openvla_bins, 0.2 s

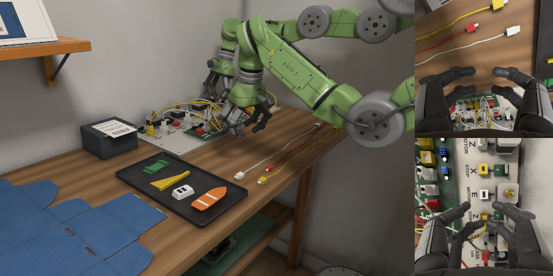R 32 -153 1207, -24 94 24, -75 -33 57, 38, tips 19 -31 147, 18 23 146, -18 10 143, -18 -6 142. L 98 -17 842, -3 83 56, -88 25 -42, 26, tips 19 21 131, 18 -21 131, -18 -21 130, -18 21 131. Base. Camera 416, 1 -91 -41

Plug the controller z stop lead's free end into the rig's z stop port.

128 133 130 129 127 128 77 128 128 128 128 128 128 128 128 128 128 128 128 128 128 128 128 128 128 53 128 128 128 128 128 128 128 128 128 128 128 128 128 128 128
